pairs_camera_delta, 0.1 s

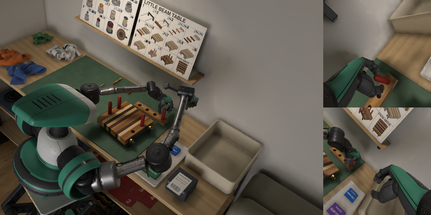R 111 9 1644, -14 73 67, 41 -57 71, 26, tips 15 26 125, 24 68 126, 7 67 125, -10 40 66, -21 39 60. L 16 21 1945, -14 73 67, -86 25 -45, 39, tips 15 -20 124, 24 -74 126, 6 -74 125, -10 -40 66, -21 -39 60. Base. Camera 2232, 14 -73 -67

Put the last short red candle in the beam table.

R: position x=+0 y=+0 z=+0 grip=+1 thumb thumb_x=+0 thumb_y=+0 thumb_z=+0 index index_x=+0 index_y=+0 index_z=+0 middle middle_x=+0 middle_y=+1 middle_z=+0 ring ring_x=+0 ring_y=+0 ring_z=-1 little little_x=+0 little_y=+0 little_z=+0 | L: position x=+0 y=+3 z=+3 grip=+1 thumb thumb_x=+0 thumb_y=+0 thumb_z=+0 little little_x=+1 little_y=+0 little_z=+0 | base forward=+0 left=+0 turn_left=+0.0
